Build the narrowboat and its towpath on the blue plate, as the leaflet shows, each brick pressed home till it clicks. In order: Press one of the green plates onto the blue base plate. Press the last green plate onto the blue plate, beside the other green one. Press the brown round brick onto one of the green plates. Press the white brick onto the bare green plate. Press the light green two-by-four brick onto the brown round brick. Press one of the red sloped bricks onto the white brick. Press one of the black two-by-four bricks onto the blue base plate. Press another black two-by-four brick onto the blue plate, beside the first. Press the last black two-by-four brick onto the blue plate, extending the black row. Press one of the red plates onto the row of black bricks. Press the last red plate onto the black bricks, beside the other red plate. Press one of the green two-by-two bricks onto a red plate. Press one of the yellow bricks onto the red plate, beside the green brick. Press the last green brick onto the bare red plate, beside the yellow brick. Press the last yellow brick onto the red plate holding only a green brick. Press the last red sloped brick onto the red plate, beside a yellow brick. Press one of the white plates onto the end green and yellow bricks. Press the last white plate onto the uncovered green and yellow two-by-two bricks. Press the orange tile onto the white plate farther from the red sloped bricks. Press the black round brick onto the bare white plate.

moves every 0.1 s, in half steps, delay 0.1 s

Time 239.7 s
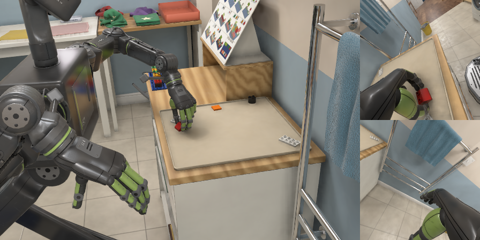C528 R463613384500600500600500500096t515488623i521606624m504606625r487607622l472604602e387615366 L494667552500600500451500587037t515479625i523427626m507427625r490460566l479461560e431609627

Lt500495500i500507500m500505500
Lt500494500i500507500m500505500
Lt500499499i500502499m500506499
Lt501490497i499507498m500504498
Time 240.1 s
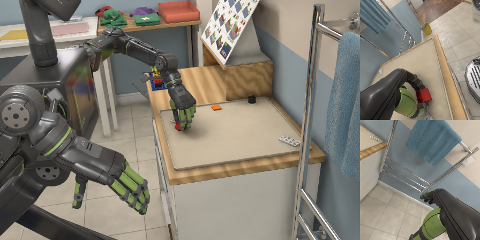C528 R463613384500600500600500500096t515488623i521606624m504606625r487607622l472604602e387615366 L494667552500600500451500587029t515476625i524433626m507432626r490460566l479461560e431609627

Lt503473491i498514496m499510496r500500497l500500498
Lt505458482i497520493m499516492
L501496499t506457480i497523491m499519491r500500497l501500497
L501478499r500500497
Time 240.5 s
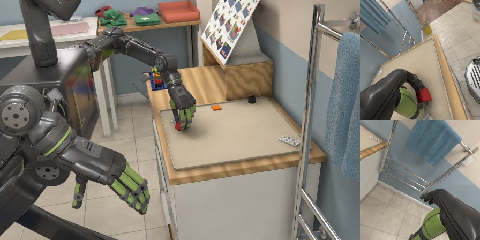C528 R463613384500600500600500500096t515488623i521606624m504606625r487607622l472604602e387615366 L494667552500600500451500587025t515473624i523434626m507433625r490460563l479461557e431609627

L500454503r500500497l501499497
L498432515500494500500r500500497
L494424532500486500500r500500497l500500498
L487440560500480500500l500500498
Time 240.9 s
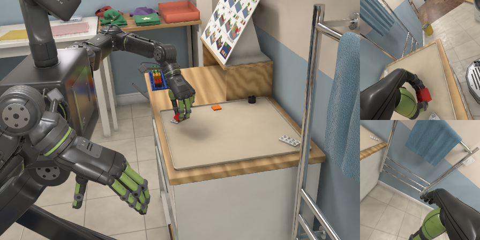C528 R463613384500600500600500500096t515488623i521606624m504606625r487607622l472604602e387615366 L493656554501600500448500586025t515473624i524434626m507433625r490460560l479460554e429607627

L483464586499474501500r500499497l500500498
L480484597499468501500
L478496601500466500500
L478500601501464501500r499499499l500499499e408484491
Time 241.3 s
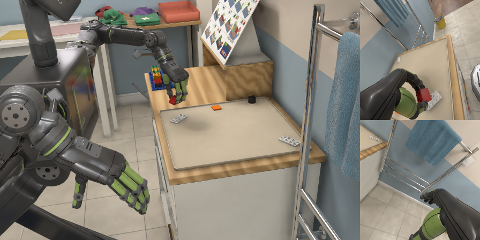C528 R463613385500600500600500500096t515488623i521606624m504606625r487607622l472604602e387615366 L489649572501600499432501573025t515473624i524434626m507433625r491459557l479460552e411601629

L480500600501460501500e417488486
L481500598500458500500e424486482
L480502600500458500500r500498499l500499499e430482480
L478500601501460501500
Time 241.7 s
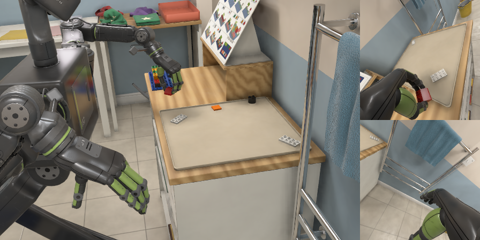C528 R463613385500600500600500500096t515488623i521606624m504606625r487607622l472604602e387615366 L484649594501600499413501550025t515473624i524434626m507433625r490458556l478459551e393598626

L478500601501460501500
L480500600501460499500
L480500600501460499500
L478500598501462501500
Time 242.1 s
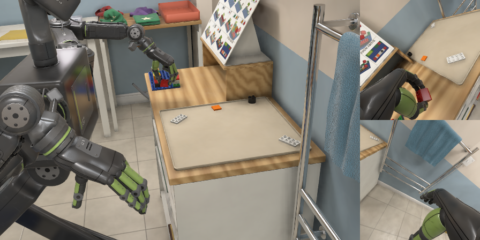C528 R463613385500600500600500500096t515488623i521606624m504606625r487607622l472604602e387615366 L479649615501600500402501522025t515473624i524434626m507433625r490457556l478458551e382595621

L478500598501464501500
L480500600501466499500e485502492
L478502598501470499500e490506495
L480512591501476501500e497506500
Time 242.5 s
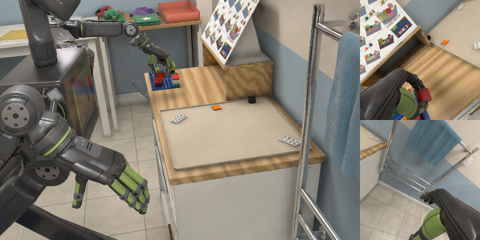C528 R463613385500600500600500500096t515488623i521606624m504606625r487607622l472604602e387615366 L474650637502600500400502496025t515473624i524434626m507433625r490457556l478458551e377593619

L483524580501482501500
L490532552503490500500
L496534525
L498520507
